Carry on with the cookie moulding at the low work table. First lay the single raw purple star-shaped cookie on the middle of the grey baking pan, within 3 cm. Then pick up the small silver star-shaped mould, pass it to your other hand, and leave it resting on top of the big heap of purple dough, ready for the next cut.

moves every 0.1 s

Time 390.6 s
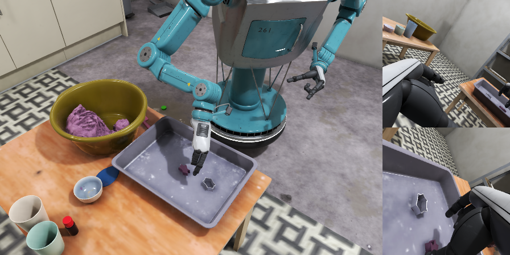C545 R504675391475597492500492400047t515504624i515589625m506544574e467632474 L604663472411524462461499592072t515512623i515394624m506456574e674617562

R505500498506485510500
R506500499507485510500
R507499498507485510500
R508499497506485510500
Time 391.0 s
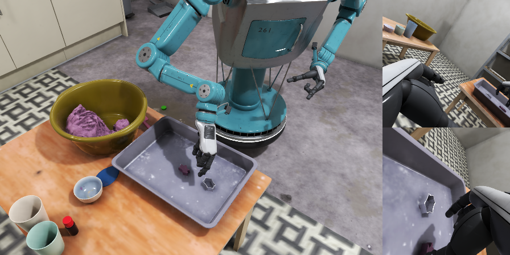C545 R506675391463593494522503403047t515504624i515589625m506544574e467630469 L604663472411524462461499592072t515512623i515394624m506456574e674617562

R510500497506485510500
R513500496506485510500
R513499496506485510500
R512500496506486510500
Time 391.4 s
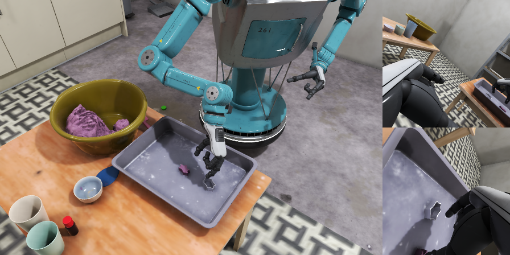C545 R511674389450586493542516411047t515504624i515589625m506544574e470629462 L604663472411524462461499592072t515512623i515394624m506456574e674617562

R507500498504491506500
hold
R500500500500499500500
R500500500500500500500
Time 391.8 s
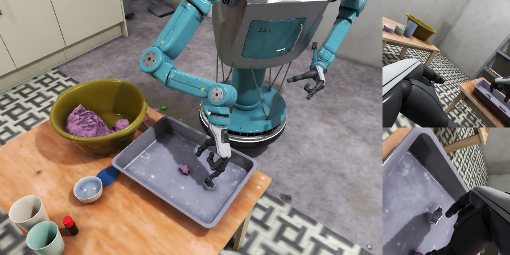C545 R512674388446584491548522415047t515504624i515589625m506544574e471629460 L604663472411524462461499592072t515512623i515394624m506456574e674617562

R500500500
hold
R499502499
R497506499
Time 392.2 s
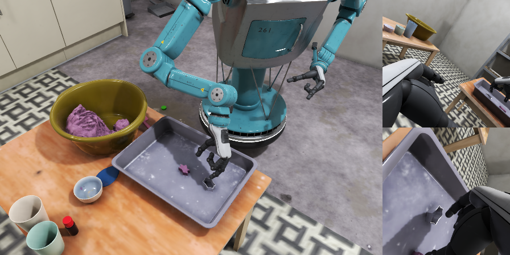C545 R512674388446584491548522415047t515504624i515589625m506544574e472629460 L604663472411524462461499592072t515512623i515394624m506456574e674617562

R496509500
R496509500
R497509500
R497510499
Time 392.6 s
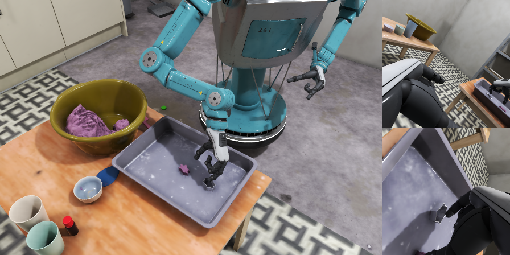C545 R511678388446584491548522415047t515504624i515589625m506544574e471629461 L604663472411524462461499592072t515512623i515394624m506456574e674617562

R498510500
R499510500
R498509501
R497507504
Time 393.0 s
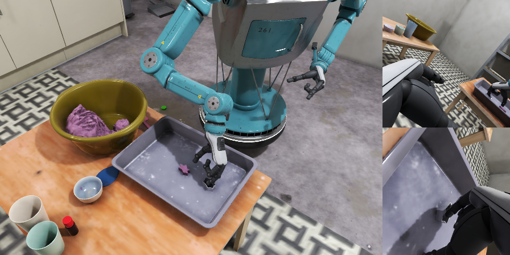C545 R510682388446584492548522415047t515504624i515589625m506544574e472630462 L604663472411524462461499592072t515512623i515394624m506456574e674617562

R497504507
R498502509
R503500509
R510500510
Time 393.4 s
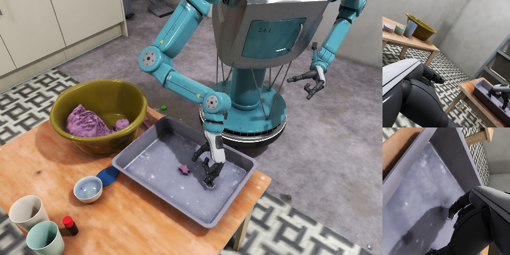C545 R509683392446584491548522415047t515504624i515589625m506544574e470630464 L604663472411524462461499592072t515512623i515394624m506456574e674617562

R517500512
R521500513
R524500512e512507496
R526500508
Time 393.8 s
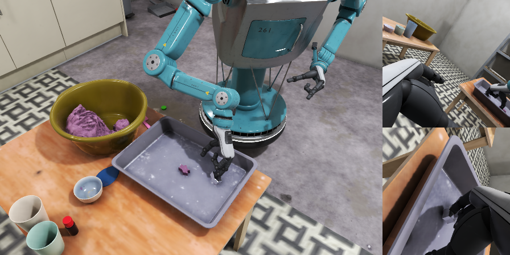C545 R518683397446584491548522415047t515504624i515589625m506544574e474634464 L604663472411524462461499592072t515512623i515394624m506456574e674617562

R521500504
R510500501
R502500500
hold
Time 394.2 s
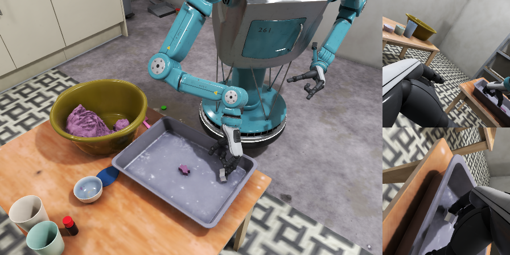C545 R523683398446584491548522415047t515504624i515589625m506544574e477635463 L604663472411524462461499592072t515512623i515394624m506456574e674617562

hold
hold
R497500500
R495500500
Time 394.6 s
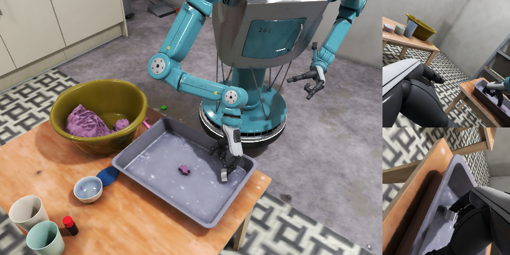C545 R523683398446584491548522415047t515504624i515589625m506544574e477635463 L604663472411524462461499592072t515512623i515394624m506456574e674617562

R494500501
R493500501
R493500501
R494500500
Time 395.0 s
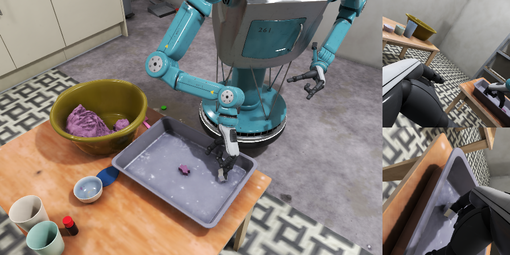C545 R520683398446584491548522415047t515504624i515589625m506544574e475634464 L604663472411524462461499592072t515512623i515394624m506456574e674617562

hold
hold
hold
hold
R501500503
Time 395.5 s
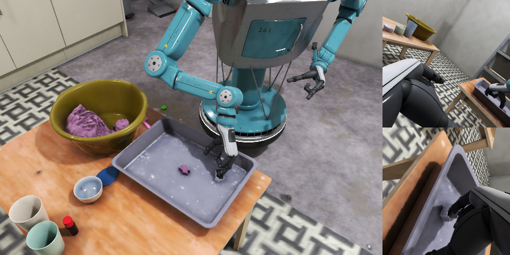C545 R519683398446584491548522415047t515504624i515589625m506544574e474634464 L604663472411524462461499592072t515512623i515394624m506456574e674617562

R502500506
R503500508
R504500507
R504499505
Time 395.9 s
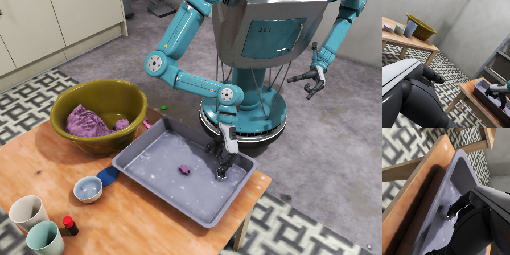C545 R520683400446584491548522415047t515504624i515589625m506544574e474634465 L604663472411524462461499592072t515512623i515394624m506456574e674617562

R502497503
R501495501
R500492499
R500489499
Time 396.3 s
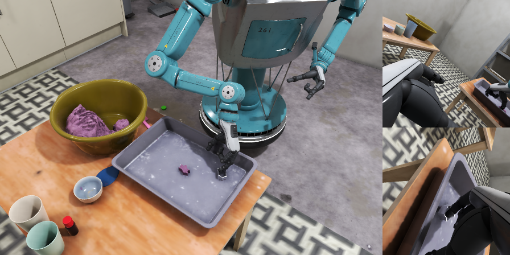C545 R521681401446584491548522415047t515504624i515589625m506544574e474634465 L604663472411524462461499592072t515512623i515394624m506456574e674617562

R501486499
R501481499
R501478499
R501484500
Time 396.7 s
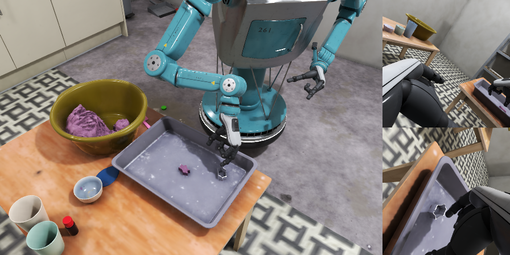C545 R521674401446584491548522415047t515504624i515589625m506544574e474633463 L604663472411524462461499592072t515512623i515394624m506456574e674617562

hold
hold
hold
R493487499502498499500t500507500i500494500 L497487487497503496500t500495501i500505501
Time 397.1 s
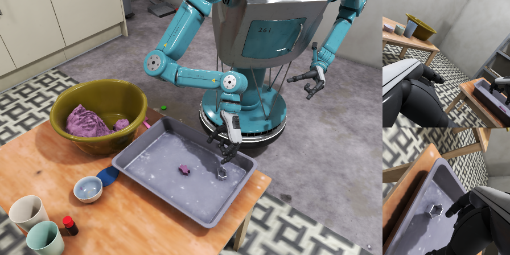C545 R521672401446584491548522415047t515504624i515589625m506544574e474633463 L604663472411524462461499592072t515512623i515394624m506456574e674617562

R485474497504497496500t500512500i500488500 L495475473494505493500t500489501i500511501
R476468495505496495500t500512500i500488500 L493466464492507491500t500488501i500512501
R471470494505495494500t501507500i501493500 L492464461492508489500t500487500i500513500
R465474492507494493500t500499500i500499500 L490465459492508488500t500488500i500513500
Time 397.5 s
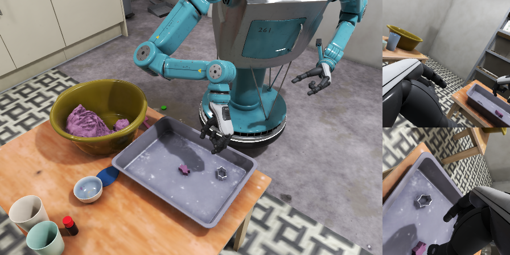C545 R514662400451587493553524419030t515516624i515577625m506544574e465624463 L602653461411531467469511594054t515500624i516407625m506456575e674623556

R461479490508493491500t500502500i500499500 L488468459491508489500t500487500i500513500
R459482488508493490500t501509499i501489498m500500499 L484474460490508488500t500487500i500512500
R458483488508494491500t500501500i500499500m500500501 L481481464490509488500t500490500i500505500
R457482488508494491500t500504500i500496500m500499500 L483488472490509487500t500498500i500504500
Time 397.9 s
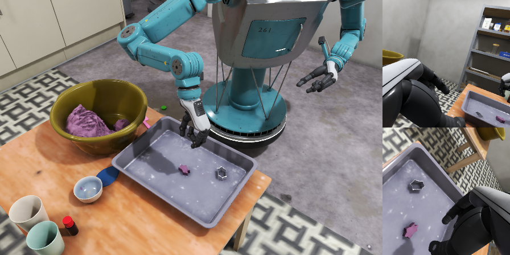C545 R499653396463593499564525427022t516521624i516571624m506544573e454611467 L596641444413542473484528595030t515485624i516423625m506456575e673638538

R458483488508493491500t499497501i499505501m500500501 L486494480490509487500t500498500
R463485490507494492500t500498500 L487497484490510487500t500499500i500503500
R470489492505495493500t500498500i500503500 L487498485490510486500t500491499i500510499m500500498
R483494496503497496500 L486499485490510486500t500498500i500502500m500500499
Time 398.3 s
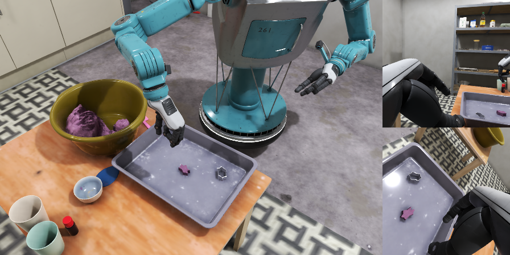C545 R481646391475597507574523437026t515519624i515575625m506544574e450604467 L589639435420556478507545589023t515480624i516428625m506456574e676641519

R493498499 L485499485490510487500t500501500i500497500m500500501
L485501484490510487500m500500501
R500500500 L484502485490510487500
L483502485490510487500
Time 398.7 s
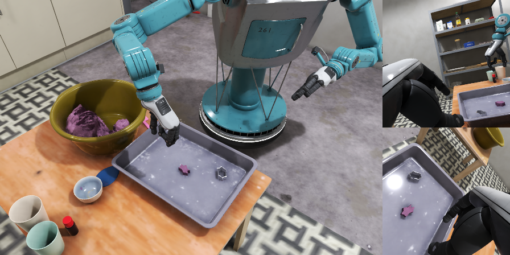C545 R480646391476597507575523438026t515518624i515575625m506544575e450604467 L583639429429568479529554579025t515481624i516426625m506456574e678641502

L482503485489509487500
L482504485489509487500
L482505486490510486500
L481505486490510486500
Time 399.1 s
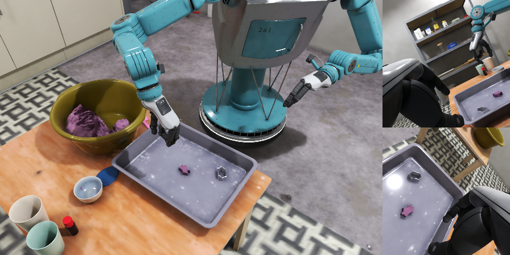C545 R480646391476597507575523437026t515518624i515575625m506544575e450604467 L576642422441577477550557565025t515481624i516425625m506456574e675639486

L481505487490510487500
L481506488490510487500
L482507487490510487500
L482508488490509486500
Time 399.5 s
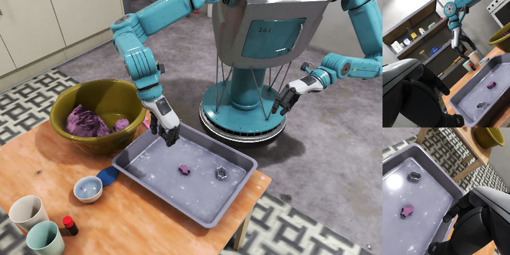C545 R480646391476597507575523437026t515518624i515575625m506544575e450604467 L568644417453584473569554548025t515481624i516425625m506456574e671634472

L481509489490509486500
L479510488489510487500
L476513486490510487500
L472517484490510487500
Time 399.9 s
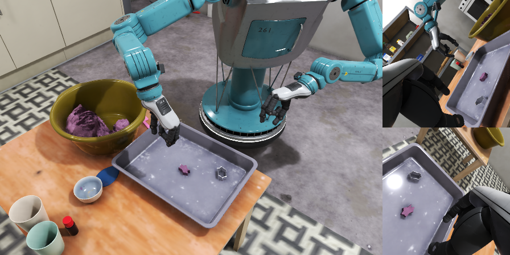C545 R480646391476597507575523437026t515518624i515575625m506544575e450604467 L560649411466587465584545529025t515481624i516425625m506456574e663630460

L468520484490510487500
L467523485489510487500
L467524486489509486500
L467526486490509486500
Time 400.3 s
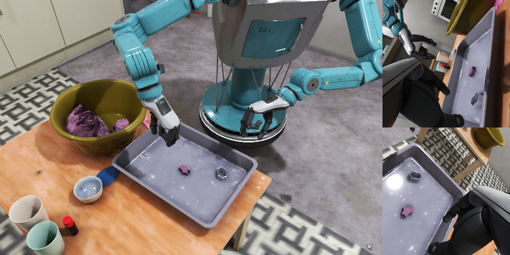C545 R480646391476597507575523437026t515518624i515575625m506544575e450604467 L547659404478587456595530511025t515481624i516425625m506456574e648625451

L467528487490510487500
L467528488490510487500
L467528489490509487500
L469527490490509488500
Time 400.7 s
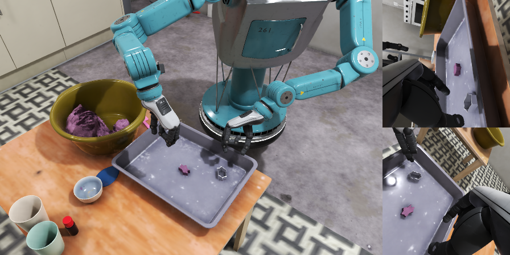C545 R480646391476597507575523437026t515518624i515575625m506544575e450604467 L535669399486584447599513496025t515481624i516425625m506456574e629620446

L473524491491508489500
L484514494495505493500
L494505498
hold
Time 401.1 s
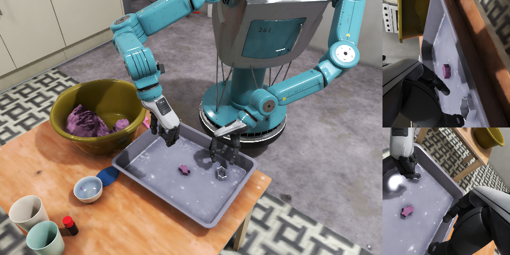C545 R480646391476597507575523438026t515518624i515575625m506544575e450604467 L526677395492580440599499486025t515481624i516425625m506456574e616617447

R500500500 L499500501500500501500
hold
hold
L501508496501500500500
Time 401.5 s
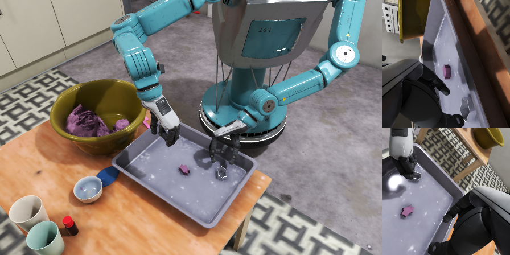C545 R480646391476597507575523437026t515518624i515575625m506544575e450604467 L526677395491579440599500485025t515481624i516425625m506456574e616617447

L501516493e489504506
L500517493501501500500e488506508
L500514496e490506507
L500512498
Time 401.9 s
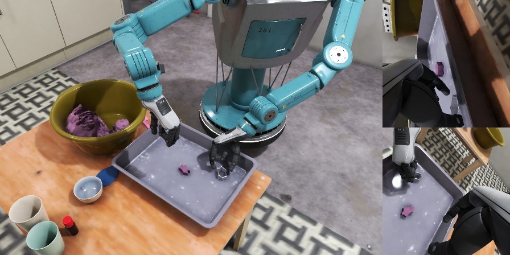C545 R480646391476597507575523437026t515518624i515575625m506544575e450604467 L526683393491580441599500485025t515481624i516425625m506456574e612619450

L501510499
L500506499
hold
hold
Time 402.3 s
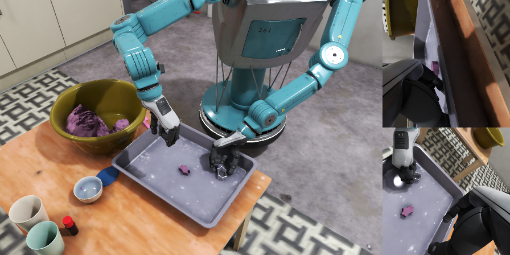C545 R480646391476597507575523437026t515518624i515575625m506544575e450604467 L526686393491580441599500485025t515481624i516425625m506456574e610620451

hold
Lt500494500i499505500
Lt500488500i499510500
Lt500488500i500511500
Li501509500
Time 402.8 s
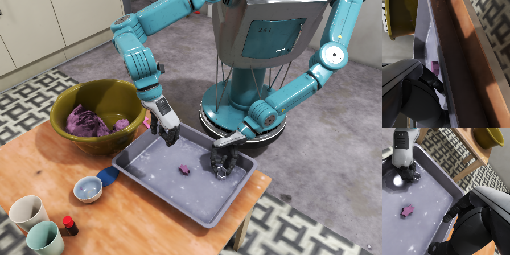C545 R480646391476597507575523437026t515518624i515575625m506544575e450604467 L526686393491580441599500485013t515473625i515432626m506456574e610620451

Lt501498499i501503499
Lt501494498i501506498m500500497
Lt501491497i501509497
Lm500500497
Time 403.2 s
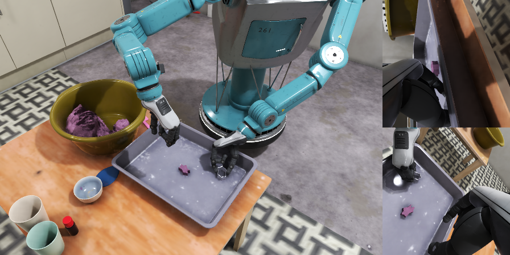C545 R480646391476597507575523437026t515518624i515575625m506544575e450604467 L526686393491580441599500485013t515473624i515433625m506456573e610620451

Lt500489497i501510497m500500497
Li501510498m500500497
Lt501489498m500500497
Lm500500497
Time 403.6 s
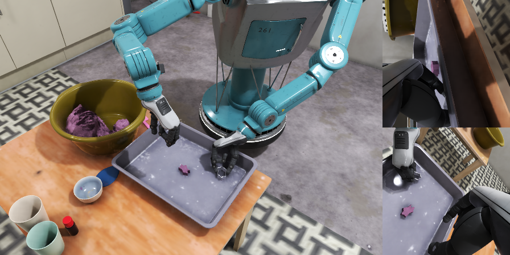C545 R480646391476597507575523437026t515518624i515575625m506544575e450604467 L526686393491580441599500485012t515472624i515433625m506456568e610620451

hold
R502499499500500499500 L500499500m500500497
R510496497501500495500 L500494500
R519492495503500489500 L500488500t501490497m500500497
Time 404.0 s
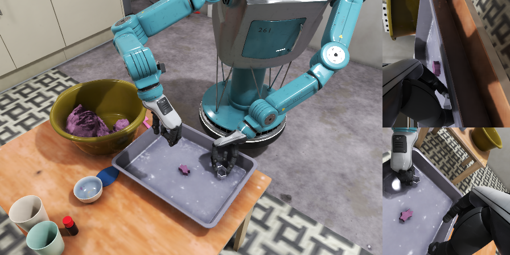C545 R483645390481598508576520438026t515518624i515575625m506544575e451604466 L526684393491580441599500485012t515472624i515433625m506456565e611620450

R525490493504500486500 L500482500499501500500
R527489493503500485500 L500476500499502499500
R527489493503499485500 L501467500499503499500
R526489493503499485500 L502460499498504499500
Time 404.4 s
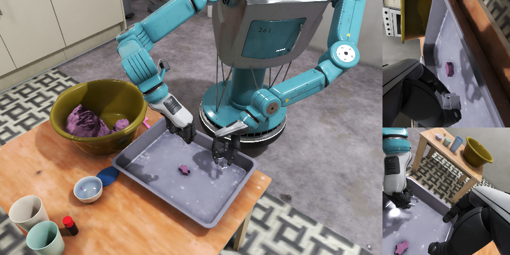C545 R495640387503599513579506439026t515518624i515575625m506544575e456608460 L526672392489579440598499481012t515472624i515433625m506456563e616617447

R527489493504500485500 L503465499495508498500
R527489493504500484500 L503474499493513497500
R526490493503500484500 L503480499492515497500
R525492493503500485500 L504482499491516497500
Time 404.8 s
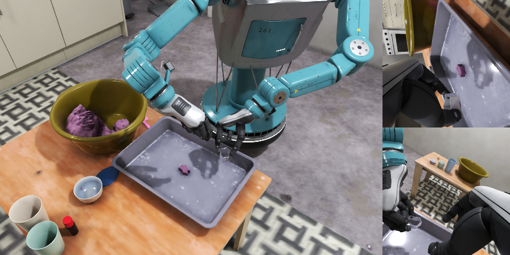C545 R507636384525595518579491439026t515518624i515575625m506544575e461612455 L527661392481573435593492464012t515472624i515433625m506456563e621610442

R522494494503500485500 L504482499491516497500
R520497496503500485500 L504482498491516496500
R523504499503500487500 L504482498491516496500
R527511500502500490500 L504482497491516497500e507485494
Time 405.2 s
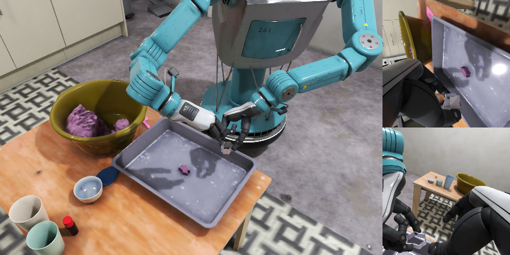C545 R515635383541588522576480439026t515518624i515575625m506544575e466617452 L528654391470566431583483448012t515472624i515433625m506456563e625605439

R523518503501500493500 L505482498492516497500
R516520505501500495500 L504483498492515497500
R508514504501500497500 L502490499495509498500
L501497499498503499500
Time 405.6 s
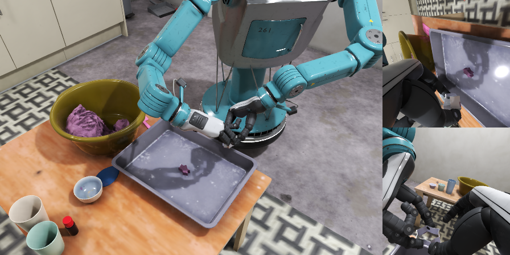C545 R523642385548584524574475438026t515518624i515575625m506544575e470623454 L529648390459560431571474435012t515472624i515433625m506456563e628601437

hold
hold
L500500500
R502503501500501499500
R505508503500502499500
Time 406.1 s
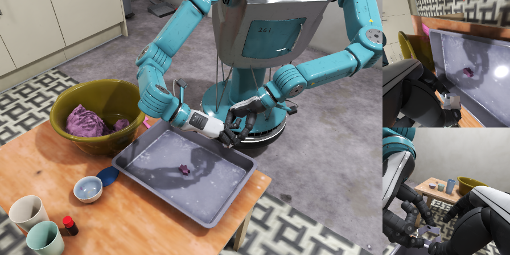C545 R524642385549584523574474437026t515518624i515575625m506544575e470623455 L529648390459560431571473435012t515472624i515433625m506456563e627601437

R506511504500503499500
R506511504500503498500
R504508503500503498500
hold
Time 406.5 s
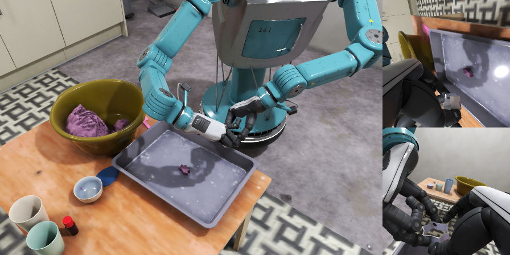C545 R526646386552583522571473435026t515518624i515575625m506544575e470626458 L529648390459560431571473435012t515472624i515433625m506456563e627601437

hold
hold
Rt500506500i500495500
Rt500512500i500489500
Rt500512500i500489500
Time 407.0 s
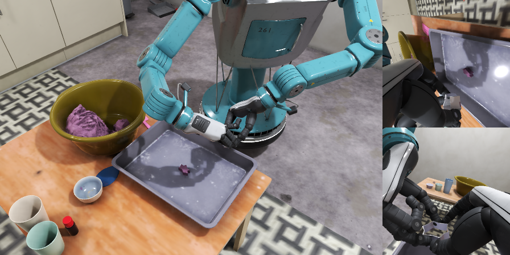C545 R526646386552583521570473434016t515525625i515568625m506544575e470626458 L529648390459560431571473435012t515472624i515434625m506456563e628601437

Rt500511500i500489500
Rt500502499i500498499m500500499
Rt501505498i501495498m500500497 Lt500492498i501509498m500499500
Rt502509497i502492497 Lt500493499i501508498
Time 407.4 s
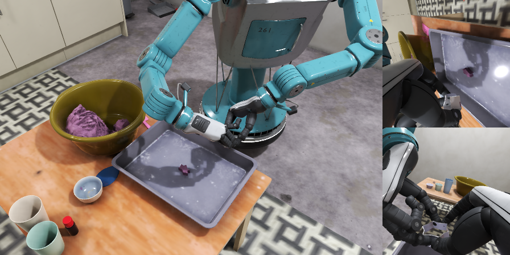C545 R526646386552583521570473434013t515527624i515566625m506544573e470626458 L529648390459560431571473435013t516472624i515434625m506456563e628601437

Rm500500497
Rt501511497i501490497m500500497 Lt500496499i501504499m500500501
R501500501m500500497 Lt500495499i501505499m500500502
Rm500500497 Lt500496499
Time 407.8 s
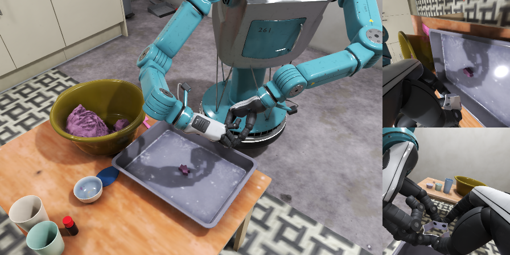C545 R526646386552583521570473434012t515528624i515565625m506544569e470626458 L529647390459560431571473435014t516473624i515434625m506455564e628601437

Rm500500497 Lt500494499
Rm500500497 Lt500493498i501507498
Rm500500497 Lt500494499i501505499
Lt500498500i500502500
Rm500500497 Lt500501500i500499500
